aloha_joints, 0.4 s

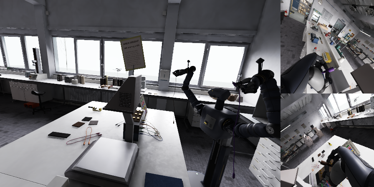R joints 160 55 -84 91 -98 104 -60, 407 -321 672, 82 44 -38, 43 -90 -10, 2, tips 18 34 106, 19 57 108, 6 44 64, -10 43 56, -22 42 51. L joints 150 58 -66 89 -106 112 -68, 389 372 673, 82 -44 -38, -43 -90 10, 1, tips 17 -35 106, 19 -56 108, 6 -45 62, -10 -43 56, -22 -42 51. Torso joints 722. Base. Camera 1045 911 761, -20 -95 -25, -98 19 7
[2.610, 1.005, -1.150, 1.551, -1.842, 1.952, -1.195, 0.01, 0.017, -0.035, 0.106, 0.019, -0.056, 0.108, 0.006, -0.045, 0.062, -0.010, -0.043, 0.056, -0.022, -0.042, 0.051, 2.791, 0.951, -1.463, 1.593, -1.712, 1.814, -1.042, 0.02, 0.018, 0.034, 0.106, 0.019, 0.057, 0.108, 0.006, 0.044, 0.064, -0.010, 0.043, 0.056, -0.022, 0.042, 0.051, 0.722, 0.000, 0.000, 0.000]

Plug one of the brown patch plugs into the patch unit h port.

[2.611, 1.005, -1.150, 1.551, -1.842, 1.954, -1.195, 0.00, 0.019, -0.043, 0.103, 0.020, -0.049, 0.103, 0.006, -0.045, 0.062, -0.011, -0.044, 0.055, -0.021, -0.041, 0.051, 2.792, 0.951, -1.462, 1.593, -1.711, 1.815, -1.042, 0.00, 0.018, 0.037, 0.105, 0.019, 0.052, 0.106, 0.006, 0.044, 0.064, -0.010, 0.043, 0.056, -0.021, 0.042, 0.052, 0.722, 0.005, 0.000, -0.025]
